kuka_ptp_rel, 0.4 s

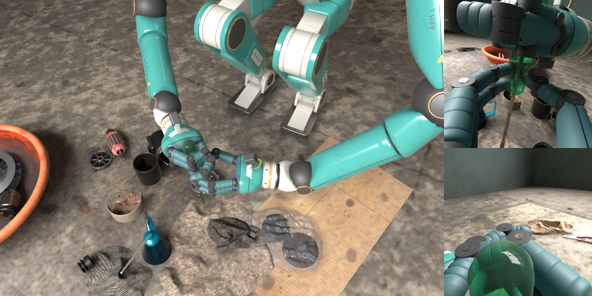R joints 52 24 -36 84 -17 18 123, 553 74 288, 57 82 1, 82 -57 -1, 0, tips 0 7 126, 12 -33 62, -12 -32 57. L joints 64 46 -71 75 -143 -46 -83, 503 24 231, 46 -89 4, -88 -45 12, 11, tips 0 13 144, 12 -13 145, -12 -18 146. Torso joints 18. Camera 828 325 846, -51 -36 -78, -54 84 -4

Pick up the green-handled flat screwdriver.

R: SET_thumb({thumb_x 0.0, thumb_y -1.5, thumb_z 0.4})
R: SET_index({index_x 0.0, index_y 1.0, index_z 0.1})
L: PTP_REL {A1 0.15, A2 -1.12, A3 -0.46, A4 -2.31, A5 -0.46, A6 -1.23, A7 0.51}
L: GRIP(0.0)
